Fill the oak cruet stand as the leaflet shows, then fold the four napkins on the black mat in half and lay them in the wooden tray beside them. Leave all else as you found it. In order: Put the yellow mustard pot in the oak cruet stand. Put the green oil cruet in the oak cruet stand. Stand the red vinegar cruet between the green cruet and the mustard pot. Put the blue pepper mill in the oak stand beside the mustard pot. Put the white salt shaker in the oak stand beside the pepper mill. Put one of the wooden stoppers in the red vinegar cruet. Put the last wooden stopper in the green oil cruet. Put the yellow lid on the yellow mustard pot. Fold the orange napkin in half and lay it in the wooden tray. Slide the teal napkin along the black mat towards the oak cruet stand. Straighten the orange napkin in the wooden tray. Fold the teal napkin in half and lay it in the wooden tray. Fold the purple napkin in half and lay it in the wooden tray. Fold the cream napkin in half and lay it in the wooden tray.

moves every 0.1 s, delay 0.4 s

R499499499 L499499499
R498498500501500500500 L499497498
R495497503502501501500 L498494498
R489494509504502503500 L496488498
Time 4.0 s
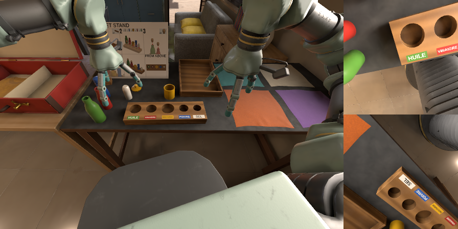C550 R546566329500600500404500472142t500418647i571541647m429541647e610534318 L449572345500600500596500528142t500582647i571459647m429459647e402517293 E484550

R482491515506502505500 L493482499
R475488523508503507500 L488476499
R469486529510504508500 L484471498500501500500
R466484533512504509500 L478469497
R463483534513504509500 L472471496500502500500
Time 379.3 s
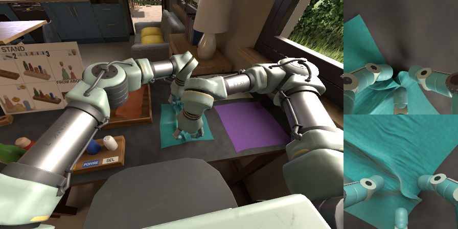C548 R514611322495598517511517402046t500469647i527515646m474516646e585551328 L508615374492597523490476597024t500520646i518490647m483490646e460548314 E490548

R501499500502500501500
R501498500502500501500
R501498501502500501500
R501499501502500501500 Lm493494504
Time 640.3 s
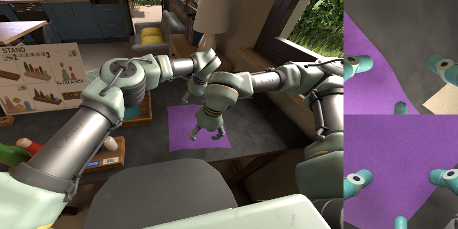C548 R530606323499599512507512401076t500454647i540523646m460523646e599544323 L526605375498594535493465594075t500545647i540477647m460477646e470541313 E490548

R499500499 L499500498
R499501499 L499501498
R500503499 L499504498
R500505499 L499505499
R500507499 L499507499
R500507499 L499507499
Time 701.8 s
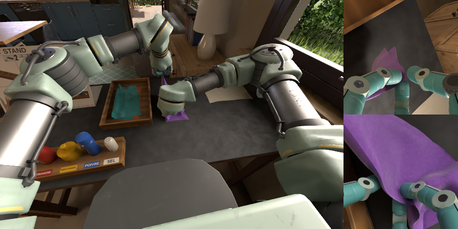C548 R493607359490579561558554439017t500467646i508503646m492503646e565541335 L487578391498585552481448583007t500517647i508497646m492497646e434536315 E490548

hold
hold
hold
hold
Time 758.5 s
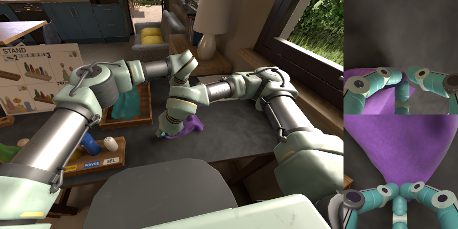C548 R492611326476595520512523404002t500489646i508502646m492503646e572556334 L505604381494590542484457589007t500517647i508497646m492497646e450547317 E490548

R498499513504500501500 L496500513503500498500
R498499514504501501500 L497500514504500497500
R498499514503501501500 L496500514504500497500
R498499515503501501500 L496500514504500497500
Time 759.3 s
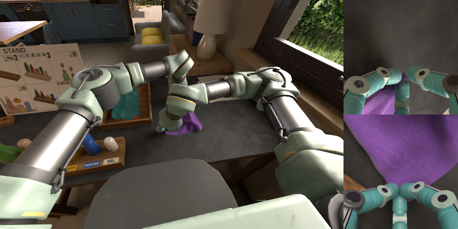C548 R491611333475593525510529405002t500489646i508502646m492503646e574556334 L504605389497588547482453586007t500517647i508497646m492497646e450549317 E490548

R498499515503501501500 L496501514504500497500
R498499515504501501500 L496500515504500497500
R499499514504501501500 L496500514504500497500
R499499514504500501500 L496500514504499497500
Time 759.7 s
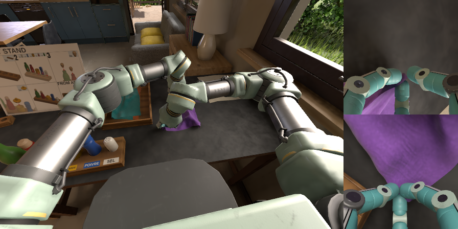C548 R491611339473592529509532406002t500489646i508502646m492503646e575557333 L503605394499586551480450584007t500517647i508497646m492497646e451551317 E490548

R499499514503500501500 L496500514504499498500
R498500514503500501500 L497500513504499498500
R498500512503501501500 L497500512503500498500
R498499509 L497499509503500498500
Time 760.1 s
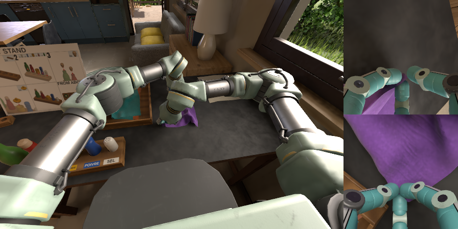C548 R490611344473590533508536407002t500489646i508502646m492503646e576557333 L502606399502584554479447582007t500517647i508497646m492497646e451553317 E490548

R499499506 L498499505
hold
hold
hold
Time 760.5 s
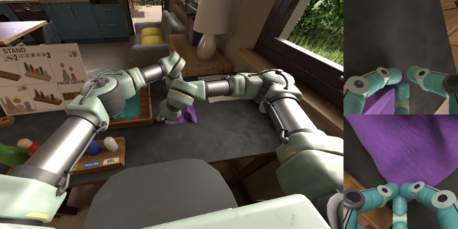C548 R490612348472589535507539408002t500489646i508502646m492503646e576558333 L501606404503582557477445580007t500517647i508497646m492497646e453555317 E490548

hold
Rt500492500i510508501m490507500
Rt500484500i520514500m481513499
Rt500477501i529519500m471518499
Rt500474500i526515500m474515500
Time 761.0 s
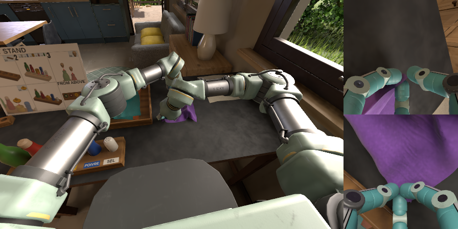C548 R490612349472589536507539408002t500489646i508502646m492503646e576558333 L501606405504581558476444580007t500517647i508497646m492497646e453555317 E490548

Rt500479500m482510501
Ri514508501m492505501
R500500498500500500500t500495500i513508502
Ri514509502
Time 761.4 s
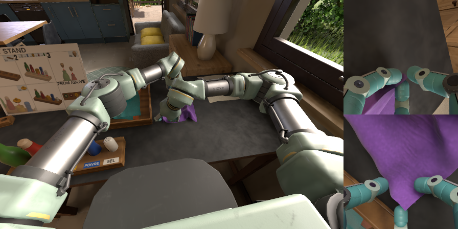C548 R490611349471589536507539408053t500466647i529517645m468518646e576558333 L501606405504581558477444580007t500517647i508497646m492497646e453555317 E490548

Ri515509502
Ri516510501
Ri516511501
Ri517511501
R500502498i517512501
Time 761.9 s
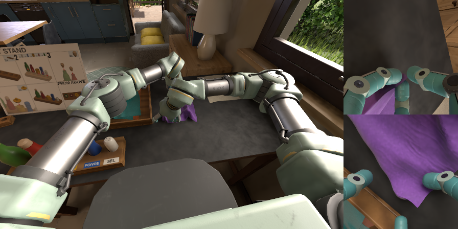C548 R490611350471589536507540408071t500454647i534519645m461523647e576558333 L501606405504581558476444580007t500517647i508497646m492497646e453556317 E490548

Ri518512501
R500503498i518512501
R500503498i518513501
R501501498i518513501
R501499498i518514501
R502495498500501499500i518514501
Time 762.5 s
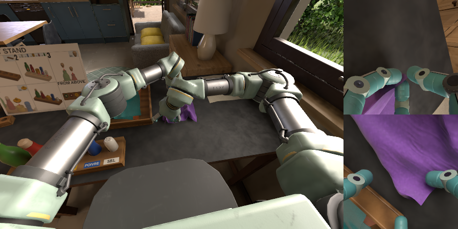C548 R489610350471589536507540409073t500454647i537520646m461523647e576557333 L501606405504581558476444580007t500517647i508497646m492497646e453556317 E490548

R503491499500501498500i518514500
R504488499500500497500
R504485500i511508499
R504483500501500498500i503502499
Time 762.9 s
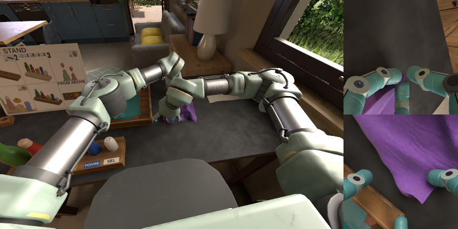C548 R489610350472589536507540408076t500454647i541523647m461523647e576557333 L501606405504581558476444580007t500517647i508497646m492497646e453556317 E490548

R504482501501500497500i489492500
R507484501501500496500i486490500
R510486503500500496500i487491500
R514489504500500495500
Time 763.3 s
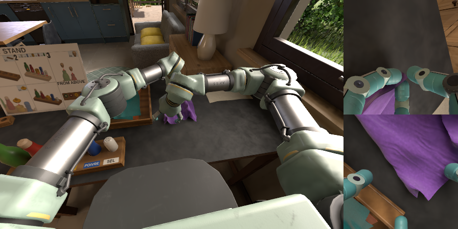C548 R491606350474589537508540408088t500454647i555534647m461523647e575553333 L501606405504581558477444580007t500517647i508497646m492497646e453555317 E490548

R518491504500500495500
R520492505500500494500e511485496
R521493504500500494500i499499500e510488496
R520493505500500494500e509488496
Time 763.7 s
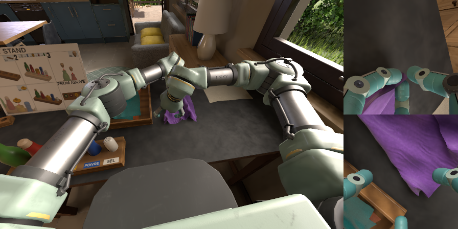C548 R494601351478590537509540409077t500454647i541524647m461523647e577548333 L501606405504581558476444580007t500517647i508497646m492497646e453555317 E490548

R520493505500500494500
R520494505500500494500
R521494505500500494500
R520494504500500494500
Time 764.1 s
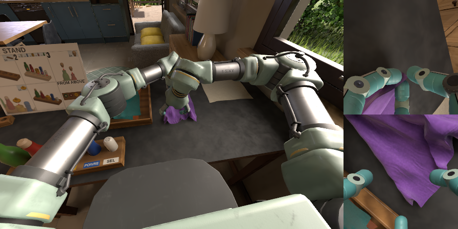C548 R501599353484591537512539409076t500454647i540523647m461523647e580544332 L501606405504581558477444580007t500517647i508497646m492497646e453555317 E490548

R518493504500500495500
R515494503500500496500
R511495503500500497500
hold
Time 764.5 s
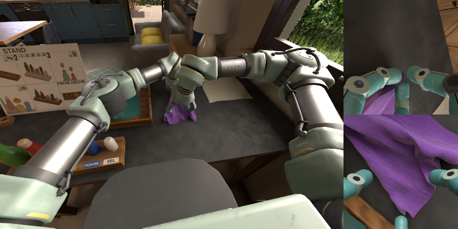C548 R507598355489592537515538409076t500454647i540523647m461523647e583541330 L501606405504581558477444580007t500517647i508497646m492497646e453555317 E490548

R503498500
R501499499500500499500
hold
hold
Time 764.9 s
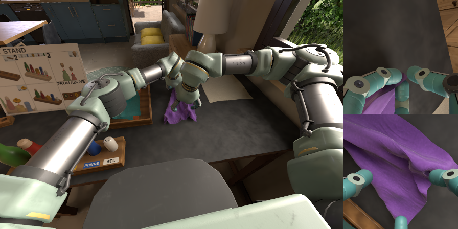C548 R512597356493593537516538409076t500454647i540523647m461523647e586539329 L501606405504581558477444580007t500517647i508497646m492497646e453555317 E490548

hold
R499500499
R499502499
R499505498 L500499498
R500508498 L501499497
R500510498 L502500497
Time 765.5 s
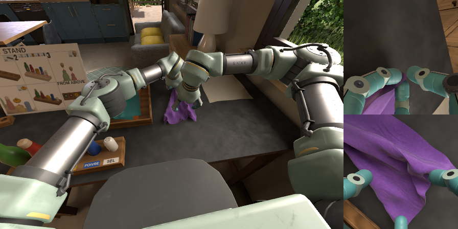C548 R512597356494593537516537409076t500454647i540523647m461523647e586539329 L501606405504581558477444580007t500517647i508497646m492497646e453555317 E490548

R500511499500499500500 L502500496
R500512498 L502500496
R500512498 L502500496
R500513498 L502500497
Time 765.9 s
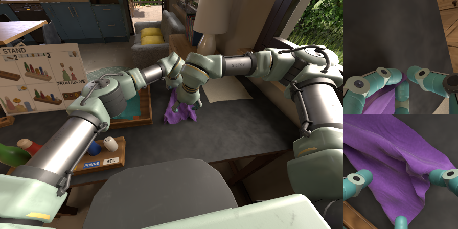C548 R512599356494593537516537409076t500454647i540523647m461523647e586540329 L501607405504581558477444580007t500517647i508497646m492497646e453556317 E490548

R500512498 L502500497
R500512498500499500500 L502500497
R500512498 L502500496
R500512498
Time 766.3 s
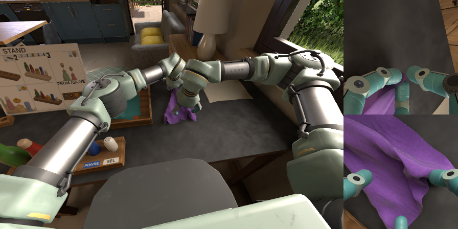C548 R513604356493593536517537409076t500454647i540523647m461523647e586543330 L502607404504581558477444580007t500517647i508497646m492497646e453556317 E490548

R500512498 L501499496
R500512498 L501499497
R500511498 L501500497
R500509499501499501500 L501500497
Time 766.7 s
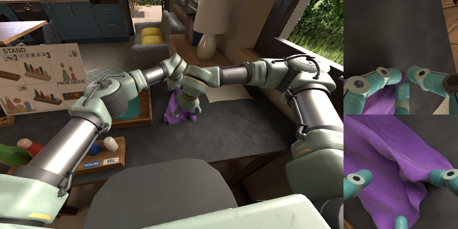C548 R513608356493593536518537409076t500454647i540523647m461523647e586546330 L503608403504581558477444580007t500517647i508497646m492497646e454556316 E490548

R499506499 L501499497
hold
R499504499500500500500
hold
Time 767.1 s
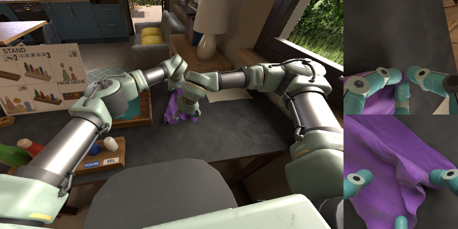C548 R513612356493593536518537409076t500454647i540523647m461523647e587549330 L504608403504581558477444580007t500517647i508497646m492497646e454556316 E490548

Rm499501500
hold
Ri499502501 L499499499
hold
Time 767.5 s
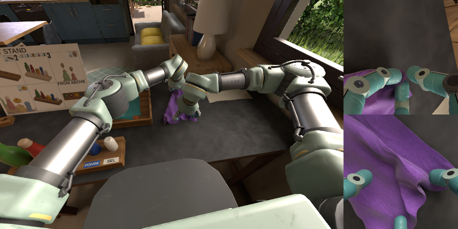C548 R513612356492593537518537409075t500454647i540522646m461522646e587549330 L504608403504581558477444580007t500517647i508497646m492497646e454556317 E490548

Rm499502501
hold
L499499499
hold
Ri499503501
Rm499502501
hold
Rm498503501
R500503500t500492500i507507501m490507500
R501503500t500483500i517513501m480513500
R502503501t500477500i528519499m469519498
R503504501t500473500i540525495m462523494
R504505500t500483500i542525490m462523489
R506507501t500490500i539524487m479513492 L499499499
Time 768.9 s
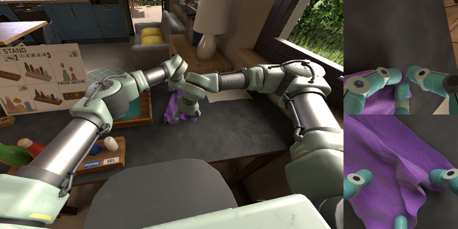C548 R513612356492593537518537409079t500450647i540523646m460524647e587549330 L504608403504581558477444580007t500517647i508497646m492497646e455557317 E490548

R509509501t500496499i537523483m503498501
R509507502i524519484m513492506
R506503501t500499499i511511490m513492506
R505502501i504506496m515492507
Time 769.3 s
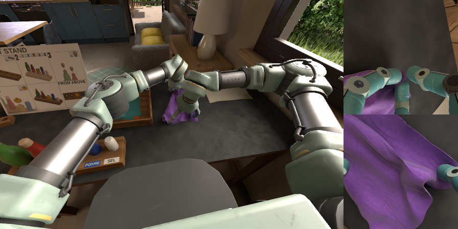C548 R513610357493593537519538409142t500422647i558532651m419547641e587548330 L504608403504581558476444580007t500517647i508497646m492497646e455557317 E490548

R504501502t500501500i497500501m516493507
R504500503i492496505m518493507
R504501503i489493507m518493507
R504501503i486492508m518493507
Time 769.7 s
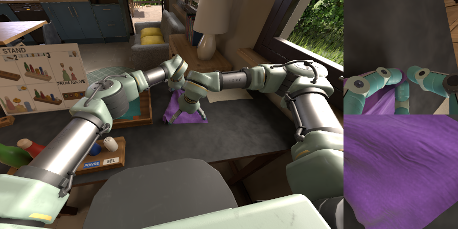C548 R515612357492593536518537409142t500419646i588553635m420544641e589549329 L505608403504581558477444580007t500517647i508497646m492497646e455556316 E490548

R504501503i485491509m518494507
R504501504i484490508m517494506
R504502504i484489508m516495505
R504502504i484489507m515496504
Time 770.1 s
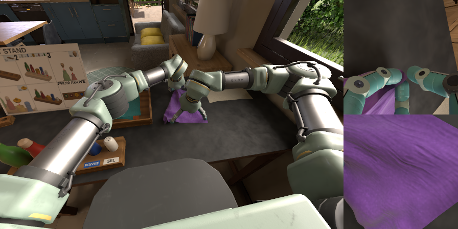C548 R516612358491593536518537409142t500420646i583550638m426541644e590549329 L504608403504581558476444580007t500517647i508497646m492497646e455557317 E490548

R504502504i485489507m514497504
R503503504502500499500i485489507
R503503504i487489506m511498503
R503503504i488490505m510499502
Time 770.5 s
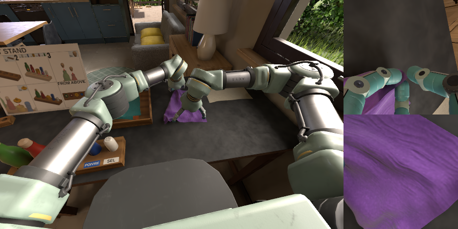C548 R517611359492593535518536409142t500420646i575545643m432538647e591549328 L504608403504581558476444580007t500517647i508497646m492497646e455557317 E490548

R504503504502500500500m510499502
R504503504i490491504m509499502
R503503504m507500502
Ri493492503m505500501
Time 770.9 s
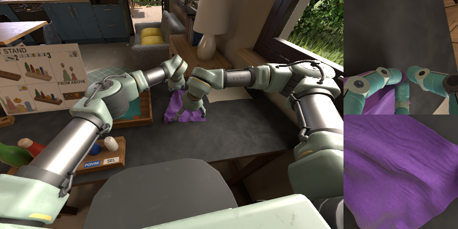C548 R518611360493593535518536408141t500420646i569540647m434538648e591548328 L504608403504581558476444580007t500517647i508497646m492497646e455557317 E490548

Ri495493502m505500501
Ri496494502m504499501
Ri497494502m503500501
Ri498495501m502499501
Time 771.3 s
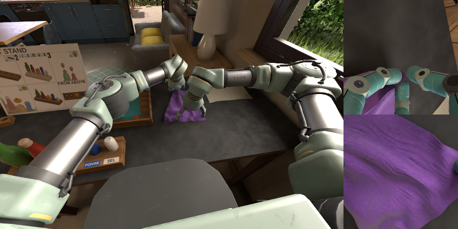C548 R519611360493593535517536408138t500420646i565538648m435539648e591548328 L504608403504581558476444580007t500517647i508497646m492497646e455557317 E490548

Ri499495501
Ri500496500m501499500
Ri501497500m501499500
R500503501i502498500m500499500
R500501501i503499500m499499500
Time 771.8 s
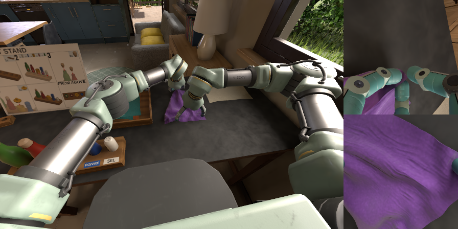C548 R519611361493593536517536408138t500420646i565537648m434540648e592548328 L504608403504581558477444580007t500517647i508497646m492497646e455557317 E490548

R500500501i504499500
R500497500i504500499m498499500
R499493499501499500500i503501499m498499500
R499490498i503502499m498500500
R498487498i501503499
R499489498501499500500
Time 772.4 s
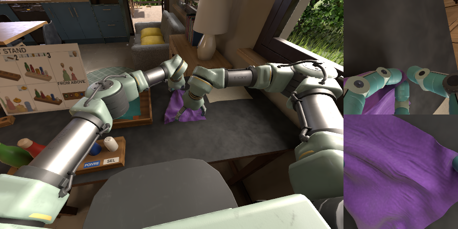C548 R519611361493593536518537409140t500420646i568536648m433540647e592548328 L504608403504581558477444580007t500517647i508497646m492497646e455557317 E490548

R499491498
hold
hold
hold
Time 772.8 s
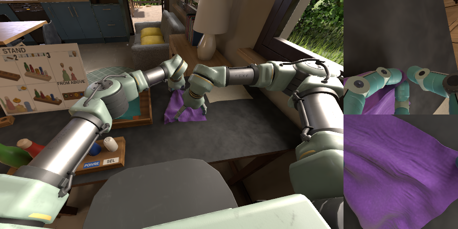C548 R519608360492593537518537409142t500420646i569539647m431540647e592546327 L504608403504581558477444580007t500517647i508497646m492497646e454556316 E490548

R499498499
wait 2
Rt500510501i493496500m506496500
R498499498t500513501i490495500m509495500
R497499497500501500500t500512500i490495499m509495499
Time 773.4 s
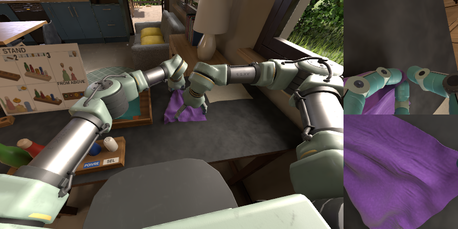C548 R519607360492593537519538409142t500420646i569540647m431540647e592546327 L504608403504581558477444580007t500517647i508497646m492497646e454556316 E490548

R496499496500502500500t500507499i491495499m508496499
R495499496500503500500t500504499i490495499m509495499
R495498496500504499500t500504500i489494500m510494500
R495498496t500505500i489494500m510494500
R495498496500503500500t500507500i489493500m511494500
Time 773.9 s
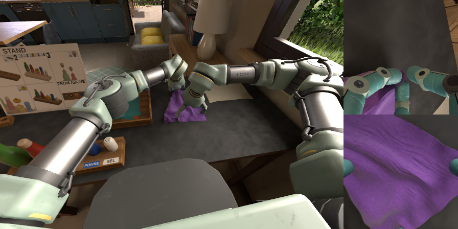C548 R518607360492593537518538409120t500433647i559534647m440534647e591546327 L504608403504581558477444580007t500517647i508497646m492497646e454556316 E490548

R495499496500503500500t500508500i490494500m510494500
R495499496500504500500t500508500i495497500m509495500
R495499496500504500500t500508500i496498500m504497500
R495499496500503500500t500509500m504498500
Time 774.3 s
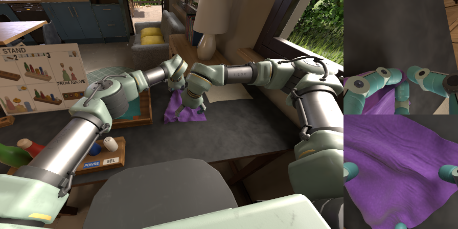C548 R517607359494593537515537408099t500438647i547527646m451528647e589545328 L504608403504581558477444580007t500517647i508497646m492497646e454556316 E490548

R496498496500503500500t500509500m502499500
R495498496500503500500t500502500i493496499m507496499
R495498496500503500500t500512498i481489496m519489495
R495499496500503500500t500504500i496498500m504498500
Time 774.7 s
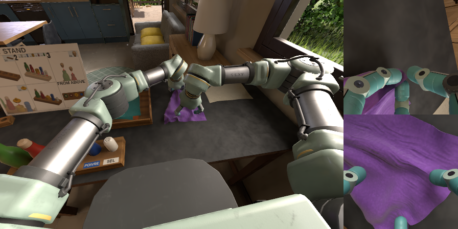C548 R516607358496593537512537408080t500448647i540523646m460523647e587545329 L504608403504581558477444580007t500517647i508497646m492497646e454556316 E490548

R495499496500503500500t500501500i505503501m495503501
R495499496500504500500
R495499496500504500500
R495499496
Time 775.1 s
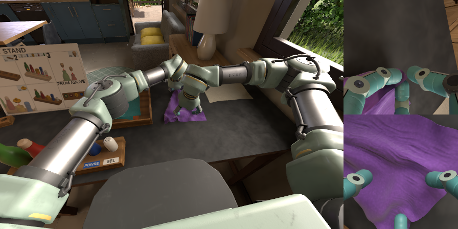C548 R514607357497593537508537408056t500458646i529517645m471516644e586545330 L504608403504581558477444580007t500517647i508497646m492497646e454556316 E490548

R495499496501503500500
R495498496501503500500
R496498496500504499500
R496498496
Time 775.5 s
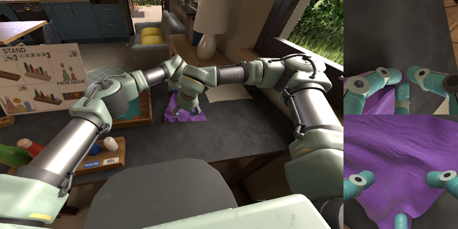C548 R513607356498593537505537407070t500456646i537522646m463521646e584545331 L504608403504581558477444580007t500517647i508497646m492497646e454556316 E490548

R496499497500503500500
hold
R498499498
hold
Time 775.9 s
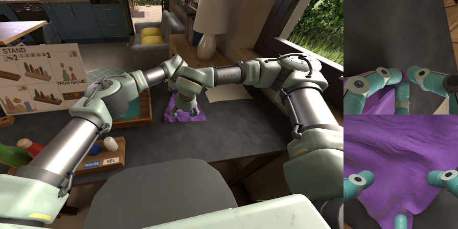C548 R512607355500593537501537407071t500456646i537522646m463522646e581545331 L504608403504581558477444580007t500517647i508497646m492497646e454556316 E490548

hold
R499499499t500504500i497498500m503498500
R499500499t500505500i496498500m504498500
R500502499i496498500m504498500
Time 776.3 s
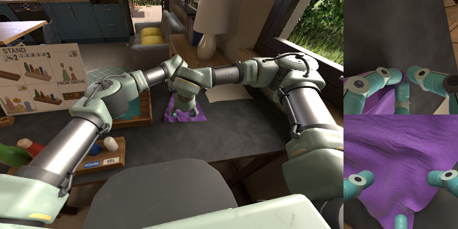C548 R511607355500593537499537407071t500456646i537522646m463522646e581545332 L504608403504581558477444580007t500517647i508497646m492497646e454556316 E490548

R500504499t500504499i495497499m505497499
R501506498500499499500t500511497i485491496m515491496
R501506498t500504499i495497499m505497499
R500507498t500498501i503502501m497502501
R500507498
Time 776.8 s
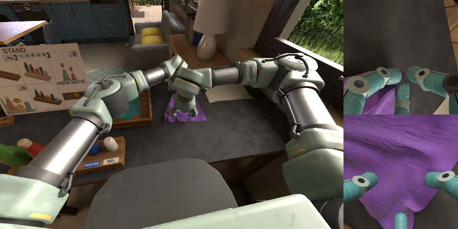C548 R511608355500593537499537407062t500461646i534520646m467519646e581546332 L504608403504581558477444580007t500517647i508497646m492497646e454556316 E490548

R500507498
R501506499
R501506499500499500500
R501506499
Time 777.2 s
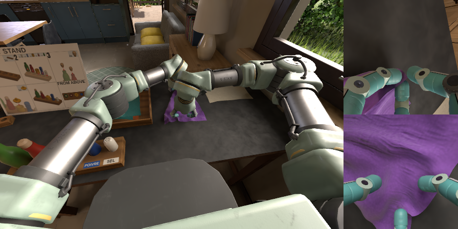C548 R512610355501593537500537407056t500463646i531518646m469518646e581547332 L504608403504581558477444580007t500517647i508497646m492497646e454556316 E490548

hold
R500504499
R500504499
Ri501501501
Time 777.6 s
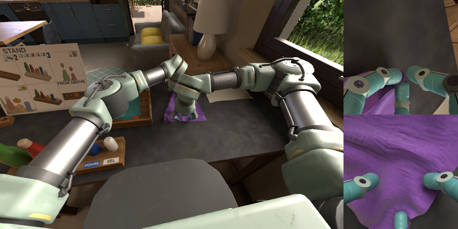C548 R512612355500593537501537407060t500462646i533519646m467519646e581549332 L504608403504581558477444580007t500517647i508497646m492497646e454556316 E490548

Rm499502501
hold
Rm499503501
R500503500501500499500
Ri501502502m499504502
hold
R500504499i501502502
Rt500508500i493497500m507498500
